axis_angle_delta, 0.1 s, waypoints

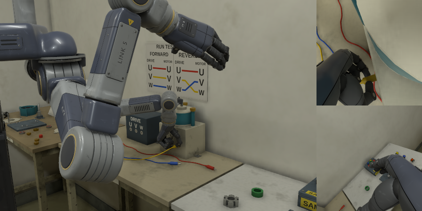R 375 -384 1253, 51 65 -56, 73 -67 -12, 96, tips 15 -12 123, 21 106 124, 4 106 125, -13 107 122, -28 104 102. L 587 101 809, 43 -27 -86, 41 -79 46, 1, tips 17 -35 105, 18 -57 107, 6 -45 63, -10 -44 56, -22 -42 51. Base. Camera -52 -1016 1299, 43 87 -22, 89 -45 -3

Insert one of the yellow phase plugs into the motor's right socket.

right position: 0.1 0.0 0.0; rotation: -0.59 0.75 -0.30 0.1
left position: 1.1 0.4 0.2; rotation: 0.24 -0.97 0.06 1.0; gripper: 0.0; thumb: 0.4 -2.2 -1.4; index: 0.5 2.1 -1.5; middle: 0.0 0.0 0.0; ring: 0.0 0.0 0.0; little: 0.1 0.1 0.0
base: 0.0 0.0 0.0
